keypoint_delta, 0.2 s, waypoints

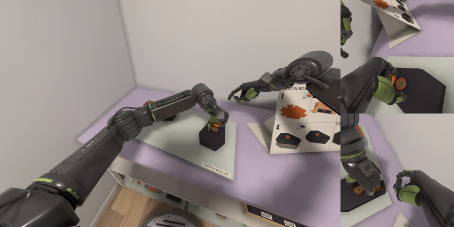R 309 302 396, 0 100 0, -29 0 96, 0, tips 33 78 95, 29 110 121, 5 41 64, -10 38 59, -22 37 54. L 221 421 376, 1 100 -1, -96 0 -28, 29, tips 15 -17 125, 15 -77 126, 6 -44 74, -10 -41 66, -21 -39 59. Base. Head 8 41. Camera 484, 0 66 75, 100 0 0

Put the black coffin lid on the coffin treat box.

R500500500t500500500i500500500m500499501r500499501l500500500 L500509500507500502494500498t500496500i500506500m500500499r500500500l500500500 B500500500
